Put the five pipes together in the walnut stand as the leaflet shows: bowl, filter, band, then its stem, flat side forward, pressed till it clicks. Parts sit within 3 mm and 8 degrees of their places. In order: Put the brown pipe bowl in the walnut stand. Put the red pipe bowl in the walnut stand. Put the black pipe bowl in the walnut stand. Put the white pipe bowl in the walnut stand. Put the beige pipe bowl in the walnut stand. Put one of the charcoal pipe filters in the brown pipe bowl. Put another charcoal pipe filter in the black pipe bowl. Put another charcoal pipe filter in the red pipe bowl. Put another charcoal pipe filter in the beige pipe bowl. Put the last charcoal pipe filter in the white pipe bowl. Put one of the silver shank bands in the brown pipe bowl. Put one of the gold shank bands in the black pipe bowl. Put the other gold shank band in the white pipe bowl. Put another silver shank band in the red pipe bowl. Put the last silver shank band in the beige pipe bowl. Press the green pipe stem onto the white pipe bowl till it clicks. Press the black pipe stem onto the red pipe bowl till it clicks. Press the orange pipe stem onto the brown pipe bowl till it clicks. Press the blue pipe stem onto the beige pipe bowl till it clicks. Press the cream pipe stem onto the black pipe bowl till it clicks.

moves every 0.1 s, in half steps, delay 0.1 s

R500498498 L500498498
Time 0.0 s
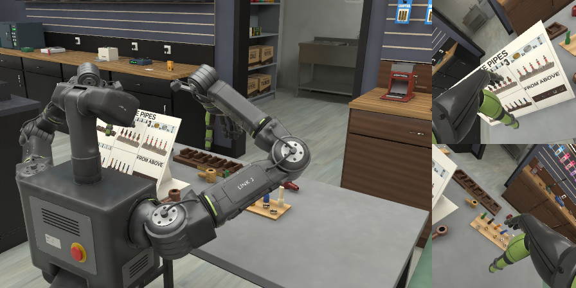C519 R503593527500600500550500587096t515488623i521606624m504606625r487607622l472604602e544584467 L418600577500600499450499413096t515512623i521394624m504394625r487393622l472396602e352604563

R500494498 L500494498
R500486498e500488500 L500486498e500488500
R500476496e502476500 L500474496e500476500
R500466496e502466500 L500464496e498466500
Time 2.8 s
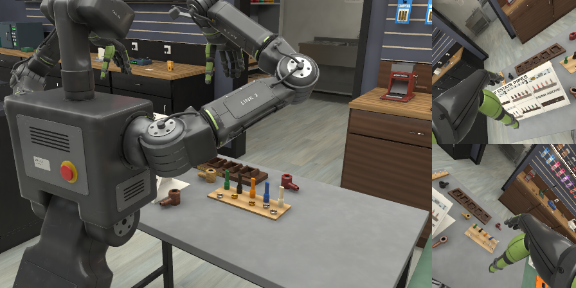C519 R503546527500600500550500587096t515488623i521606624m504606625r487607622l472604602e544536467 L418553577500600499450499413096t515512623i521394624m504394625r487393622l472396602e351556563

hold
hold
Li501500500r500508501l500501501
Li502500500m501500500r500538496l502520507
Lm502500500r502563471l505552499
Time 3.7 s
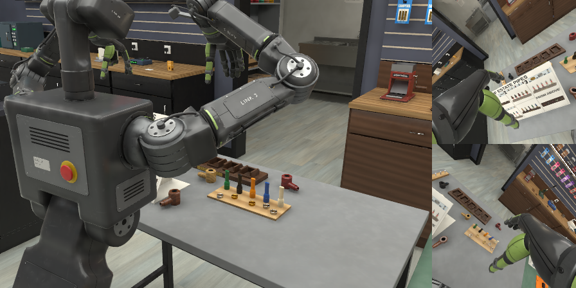C519 R503546527500600500550500587096t515488623i521606624m504606625r487607622l472604602e544536467 L418553577500600499450499413096t515512623i524395624m506394625r489460572l479463571e351556563

Lr501500498
L502488496502502500500t500489501i500515501m500512500r500500496l501500498e500488498
L506470492502506502500t500488501e506472498
L512476486506512504500t500487501i500513500m500512500e498468494
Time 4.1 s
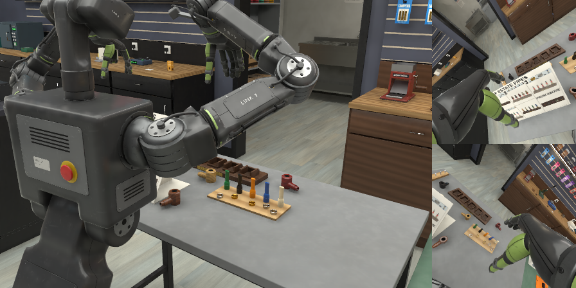C519 R503546527500600500550500587096t515488623i521606624m504606625r487607622l472604602e544536467 L418551577499600500449500414090t515507624i524403626m506400625r490460567l479461560e351555562

R500496496 L522512478512522508500t500488500i500510500m500512500e484486492
L526542472514530508500t500487500i500512500m500512500e474498488
L529554470514534508500t500488500i500512500m500512500e480510492
L528554472514532508500t500489500i500511500m500512500
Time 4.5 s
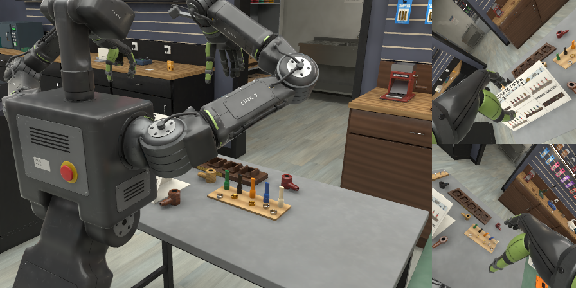C519 R503546527500600500550500587096t515488623i521606624m504606625r487607622l472604602e544536467 L423555573494599509435503424059t515491624i524418626m506415625r490460566l479461560e349551561

L530556473514532508500t500489500i500505500m500512500
L531558471514532508500t500491500i500505500m500505500
L529556470514532508500t500498500i500504500m500505500
L527556470514534508500t500497500
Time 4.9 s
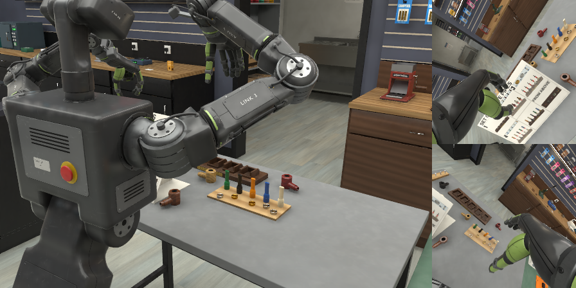C519 R503546527500600500550500587096t515488623i521606624m504606625r487607622l472604602e544536467 L430569567491597523416505446037t515479624i524427625m506426625r490460566l479461560e348557561

L527556470514534508500t500498499m500503499
L526554472514532506500t501488498i499505499m500506498r500499498l500499498
L526554472514532504500t500497500i500502500m500502500r500499500l500499500
L526554472514534502500t500493499i500504499m500504499r500499498l500500499
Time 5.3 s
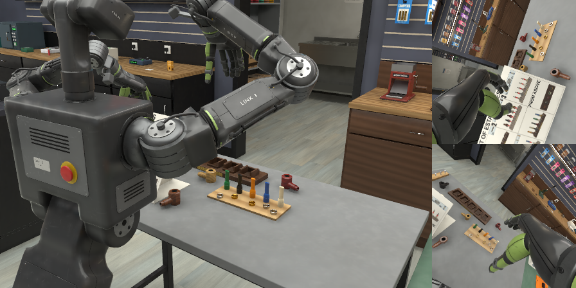C519 R503546527500600500550500587096t515488623i521606624m504606625r487607622l472604602e544536467 L435580563492594534406505466027t515474623i523431625m506431624r490460565l479461559e349561562

L524554472514534502500t499505501i500497500m500497501r500500501l500501501
L524554472514534502500
L524552474514534500500
L522550474512534500500
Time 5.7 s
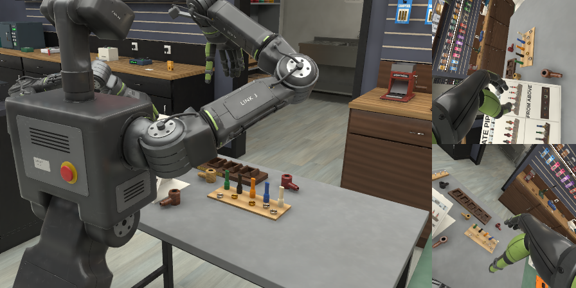C519 R503546527500600500550500587096t515488623i521606624m504606625r487607622l472604602e544536467 L442594558502589546400505495032t515476624i523429625m506429625r490460566l478461559e349570562

L522550476512534498500
L522550480512534498500
L522550480512536498500
L520550476512536496500
